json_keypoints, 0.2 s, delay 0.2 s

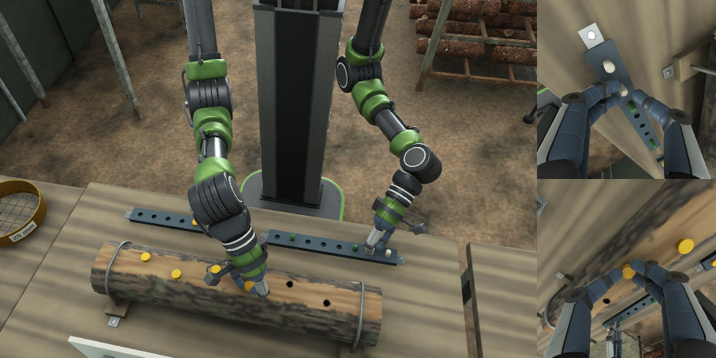R 653 31 158, 1 0 -100, -60 -80 0, 11, tips 0 -14 145, 12 13 147, -12 14 147. L 444 288 43, 27 -15 -95, 83 -46 31, 16, tips 0 17 145, 12 -16 146, -12 -16 147. Base. Camera 993 159 945, -61 -15 -78, -21 98 -2
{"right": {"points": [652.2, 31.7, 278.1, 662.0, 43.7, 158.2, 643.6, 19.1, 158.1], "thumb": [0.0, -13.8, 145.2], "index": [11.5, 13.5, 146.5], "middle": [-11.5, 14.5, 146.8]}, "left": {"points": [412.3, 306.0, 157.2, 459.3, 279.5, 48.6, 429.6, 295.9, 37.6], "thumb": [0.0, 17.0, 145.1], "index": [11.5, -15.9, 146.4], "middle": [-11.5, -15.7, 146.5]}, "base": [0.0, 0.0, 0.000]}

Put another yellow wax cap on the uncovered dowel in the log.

{"right": {"points": [652.1, 32.1, 270.7, 658.5, 39.9, 150.7, 646.5, 23.8, 150.7], "thumb": [0.0, -11.2, 144.7], "index": [11.5, 12.2, 146.7], "middle": [-11.5, 12.5, 145.8]}, "left": {"points": [414.4, 304.8, 148.8, 461.6, 278.4, 40.2, 432.2, 294.7, 29.2], "thumb": [0.0, 17.0, 145.0], "index": [11.5, -16.0, 146.3], "middle": [-11.5, -15.8, 146.5]}, "base": [-0.1, 0.0, 0.000]}
